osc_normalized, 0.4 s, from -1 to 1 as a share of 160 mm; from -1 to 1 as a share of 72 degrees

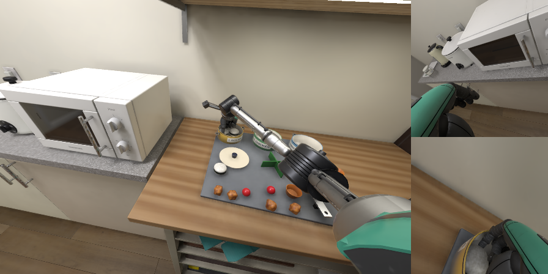R 696 -379 38, 0 1 -100, 77 -64 0, 36, tips 15 12 124, 15 82 125, 6 44 74, -10 40 66, -22 39 59. L 418 331 313, 0 0 -100, -98 -17 0, 96, tips 15 12 123, 21 -106 124, 4 -106 125, -13 -107 122, -28 -104 102. Base. Camera 150 -34 460, 74 -32 -59, -36 -93 5

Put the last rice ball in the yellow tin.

[-0.187, 0.110, 0.267, 0.000, -0.001, 0.042, 0.25, 0.000, 0.000, 0.000, 0.000, 0.000, 0.000, 0.000, 0.000, 0.000, 0.000, 0.000, 0.000, 0.005, 0.000, 0.006, 0.000, 0.000, 0.000, 0.000, 0.000, 0.000, -1.00, 0.000, 0.000, 0.000, 0.000, 0.000, 0.000, 0.000, 0.000, 0.000, 0.000, 0.000, 0.000, 0.000, 0.000, 0.000, 0.000, 0.000, 0.000]
